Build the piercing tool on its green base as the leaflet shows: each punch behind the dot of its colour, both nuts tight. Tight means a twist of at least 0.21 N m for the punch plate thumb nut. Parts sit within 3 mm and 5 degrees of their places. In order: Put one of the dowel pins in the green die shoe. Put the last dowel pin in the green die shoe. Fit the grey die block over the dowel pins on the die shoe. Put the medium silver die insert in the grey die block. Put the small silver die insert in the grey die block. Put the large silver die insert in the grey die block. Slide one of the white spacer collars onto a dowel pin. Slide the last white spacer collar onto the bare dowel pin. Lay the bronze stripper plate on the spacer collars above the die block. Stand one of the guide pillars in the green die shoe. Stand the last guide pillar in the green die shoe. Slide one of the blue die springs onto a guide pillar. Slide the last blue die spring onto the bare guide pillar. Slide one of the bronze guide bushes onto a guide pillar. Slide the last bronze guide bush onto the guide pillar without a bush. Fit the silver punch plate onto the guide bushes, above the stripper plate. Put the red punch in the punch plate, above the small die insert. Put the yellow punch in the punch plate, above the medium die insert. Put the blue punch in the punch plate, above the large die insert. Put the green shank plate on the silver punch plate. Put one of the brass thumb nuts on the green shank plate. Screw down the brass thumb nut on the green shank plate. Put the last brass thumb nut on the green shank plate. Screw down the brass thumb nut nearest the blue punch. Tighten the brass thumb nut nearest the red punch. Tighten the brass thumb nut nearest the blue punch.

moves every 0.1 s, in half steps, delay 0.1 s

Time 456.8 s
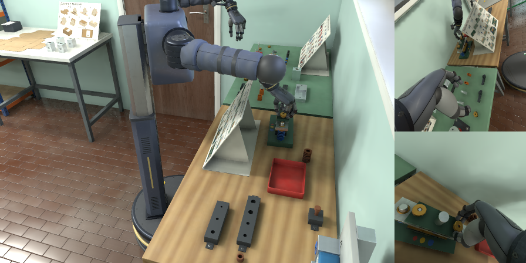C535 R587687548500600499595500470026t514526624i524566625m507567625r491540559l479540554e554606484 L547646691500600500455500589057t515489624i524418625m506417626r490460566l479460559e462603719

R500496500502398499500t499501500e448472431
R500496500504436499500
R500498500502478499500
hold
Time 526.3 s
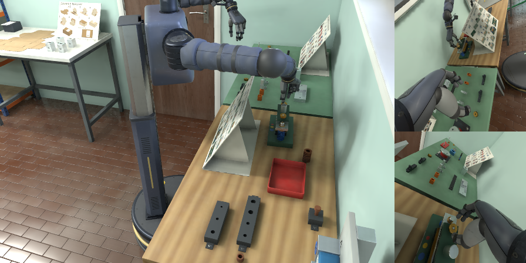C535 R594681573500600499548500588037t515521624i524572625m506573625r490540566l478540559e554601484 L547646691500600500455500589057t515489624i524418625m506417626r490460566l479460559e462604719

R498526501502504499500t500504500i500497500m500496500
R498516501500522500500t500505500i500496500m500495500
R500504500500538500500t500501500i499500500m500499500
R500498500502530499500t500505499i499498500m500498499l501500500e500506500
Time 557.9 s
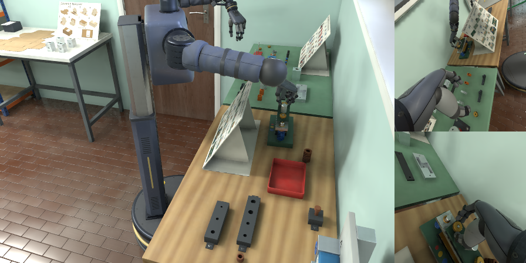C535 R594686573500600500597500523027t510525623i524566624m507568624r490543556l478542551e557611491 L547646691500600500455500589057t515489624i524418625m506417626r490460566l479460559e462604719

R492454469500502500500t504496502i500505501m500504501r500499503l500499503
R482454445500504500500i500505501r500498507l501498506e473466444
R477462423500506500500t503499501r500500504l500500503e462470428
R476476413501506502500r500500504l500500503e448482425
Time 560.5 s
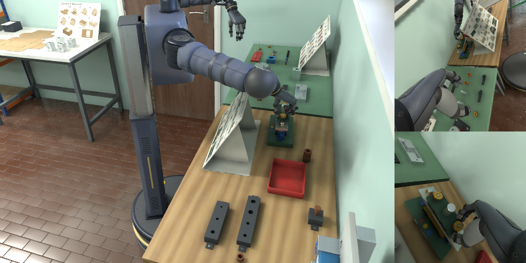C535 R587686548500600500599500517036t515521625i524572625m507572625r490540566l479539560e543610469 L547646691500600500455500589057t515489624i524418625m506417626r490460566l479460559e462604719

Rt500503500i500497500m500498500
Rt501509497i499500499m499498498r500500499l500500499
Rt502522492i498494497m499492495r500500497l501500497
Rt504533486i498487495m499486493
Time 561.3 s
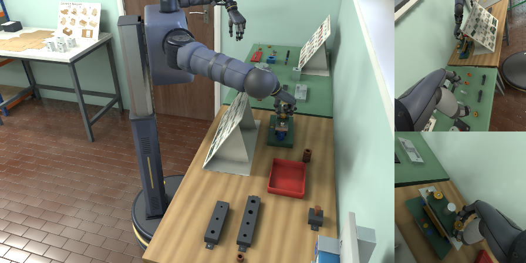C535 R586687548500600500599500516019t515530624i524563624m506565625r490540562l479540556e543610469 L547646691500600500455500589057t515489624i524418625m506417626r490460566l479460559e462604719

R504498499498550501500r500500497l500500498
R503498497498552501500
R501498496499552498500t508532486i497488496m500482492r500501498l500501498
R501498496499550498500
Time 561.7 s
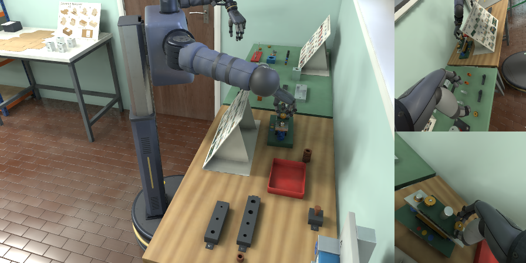C535 R587686548499600500599501483018t512530624i525561624m505566626r490540559l479540553e548612476 L547646691500600500455500589057t515489624i524418625m506417626r490460566l479460559e462605719

R503498495498532501500
R501498496498512501500t510531486r499501499l500501499
R501500496
R501500496500502500500t512532486i497487495r500501499
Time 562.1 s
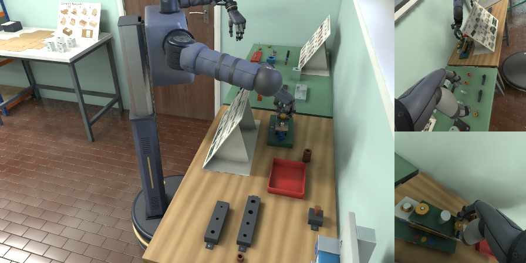C535 R587686548500600500592500461018t510531623i525562625m506565626r490541557l479541552e551615481 L547646691500600500455500589057t515489624i524418625m506417626r490460566l479460559e462605719

Rt509524492i497490497m500486494
Rt503509498i499497499m500495498
Rt500499500i500501500m500501500
Rt500499500i500502500m499502500r500499501
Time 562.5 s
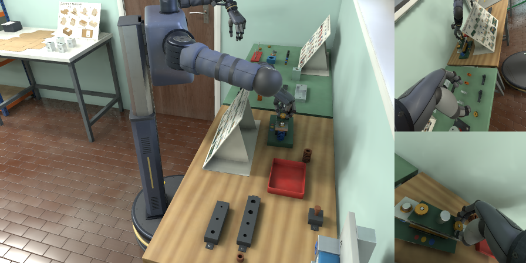C535 R587686548500600500592500461020t510529624i525562625m506565626r490542557l478541551e551615481 L547646691500600500455500589057t515489624i524418625m506417626r490460566l479460559e462605719

Rt500498500i500503500m500504500
Rt500497499i500504500m500505500
Rt503495500i500506500m500503500r499500503l500498504
Rt504496500i499504500m500501500r500499504l500499503
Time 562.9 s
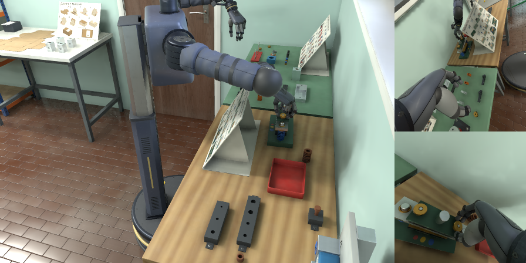C535 R587686548500600500592500461027t510526624i525566625m506570626r490541557l478541551e551615481 L547646691500600500455500589057t515489624i524418625m506417626r490460566l479460559e462605719

Rt504498501r500500507l500500504
Rr500500505l501499504
Rl501499504
Rt501501500r500500502
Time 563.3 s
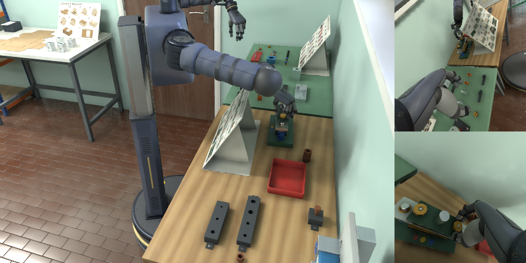C535 R587686548500600500592500461032t514523624i524570625m506570626r490540564l479540557e551615481 L547646691500600500455500589057t515489624i524418625m506417626r490460566l479460559e462605719

Rl500500502
R500500500500494500500t501502500i500499501m500498500
R501500502500464500500t501505499i500499500m500497499e485482473
R502498499500430500500t500501500m500498500
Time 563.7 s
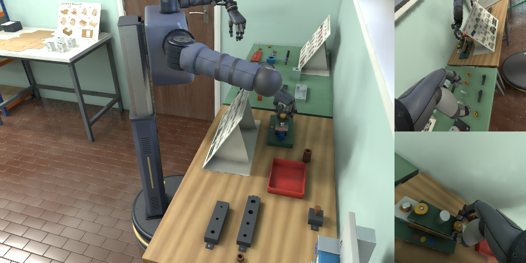C535 R587686548500600500594500466030t515524624i524569625m506569626r490540566l479539559e551615480 L547646691500600500455500589057t515489624i524418625m506417626r490460566l479460559e462605719

R499498498500416500500i500499500
R499498498502418499500e457478445
R500498500502448499500
hold
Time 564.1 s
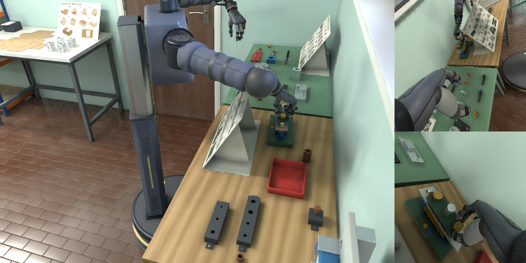C535 R587686548500600500598500522028t515525624i524568625m506568626r490540566l479539559e543610470 L547646691500600500455500589057t515489624i524418625m506417626r490460566l479460559e462604719

hold
Rt500504500i500495500m500495500
Rt500511500
Rt501500500i500494500m500494500
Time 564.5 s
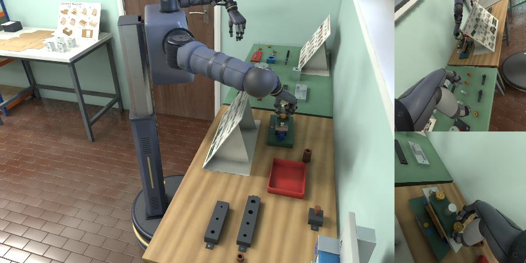C535 R587686548500600500597500525025t515526625i524566626m506566626r490540566l479539559e542609468 L547646691500600500455500589057t515489624i524418625m506417626r490460566l479460559e462604719

Rt500499500i500494500m500499500
Rt501508498i499497499m500496498
Rt501524493i498493497m500491496r500500498l500500498
Rt502530490i498491496m500489495r500500497
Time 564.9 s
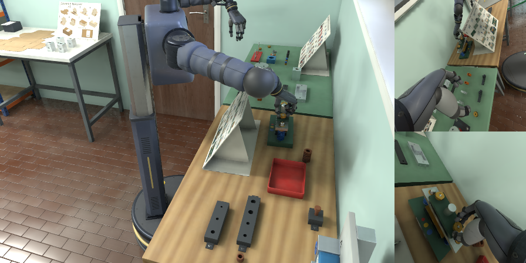C535 R587686548500600500597500525022t515525625i524562626m506564626r490540566l479539559e542609468 L547646691500600500455500589057t515489624i524418625m506417626r490460566l479460559e462604719

Rt503530489i499489496m500488495l501500497
R502500499500502500500t503530489i498488496m499487494r500500497
R502500499500520500500r500500497l501501498
R502500499500538500500t504532487i497486495m499485493l500500498
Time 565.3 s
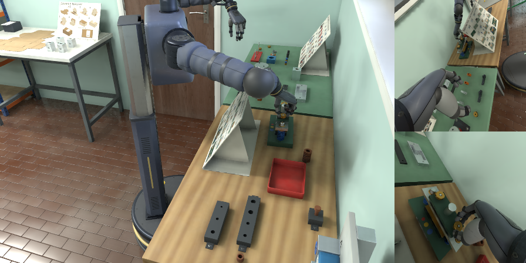C535 R587686548500600500597500523019t515529624i524562625m506563625r490540562l479539556e542609468 L547646691500600500455500589057t515489624i524418625m506417626r490460566l479460559e462604719

R502500499500546500500t505535485i498485494m500484492r500500497l500500498
R501500497500548500500t507535485l500500498e526510536
R501500497500550500500t510535485m499482492r500501497l500501498
R503500497498550501500t512535486l500501498
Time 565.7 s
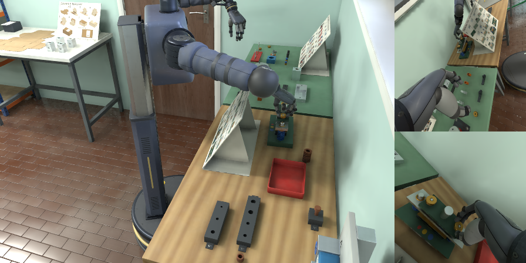C535 R587686548500600501599500489018t508530624i525560624m507565625r490540559l479540554e546612474 L547646691500600500455500589057t515489624i524418625m506417626r490460566l479460559e461604719

R503500495498550501500t514534485l500501498
R500500494498546501500t511534485i497490496r499501499e521508533
R500500494498530501500
Rt513533486m501479490r499501499l500501499
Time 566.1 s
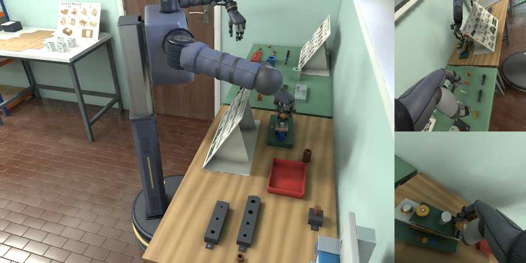C535 R587686549500600500590500457017t509531624i525559624m505566626r490541557l478541551e552615482 L547646691500600500455500589057t515489624i524418625m506417626r490460566l479460559e461604719

hold
hold
Rt510526491i497490497m498485494r500501499
Rt503509498i499496499m499495498r500501500
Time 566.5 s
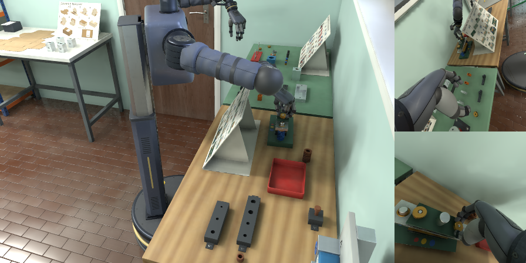C535 R587686548500600500589500455018t511530624i524561625m508565626r490542556l478542551e552615483 L547646691500600500455500589057t515489624i524418625m506417626r490460566l479460559e462604719

Rt499499500i500500499m499501500r500500501
Rt499498500i500502500m500502500r500499501
R499500496t500498500i500503500m500503500
Rt500497499i500504500m500505500
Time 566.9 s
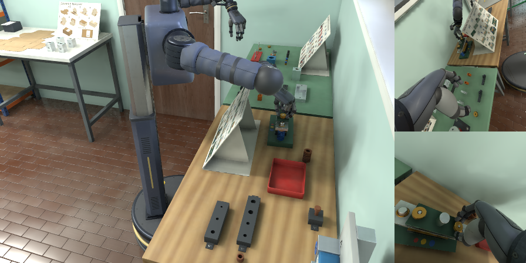C535 R587686548500600500589500454023t510527624i525563625m507567626r490542557l478542551e552615483 L547646691500600500455500589057t515489624i524418625m506417626r490460566l479460559e462604719

Rt503495499i500507500r500500503l500500503
Rt504497500i499507500m499501499r500499504l500499504
Rt504499501i499503501l501498506
Rr500499506l500499503
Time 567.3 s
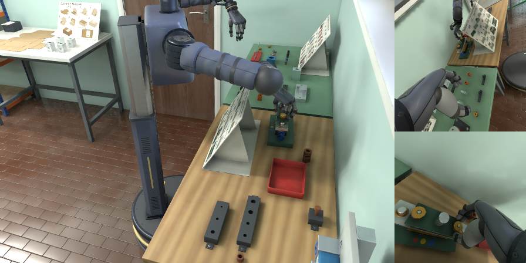C535 R587686548500600500589500454033t513523624i524570625m506571625r490541560l478541554e552615483 L547646691500600500455500589057t515489624i524418625m506417626r490460566l479460559e462604719

Rt502501500
Rr500500504l500500502
hold
R500496500
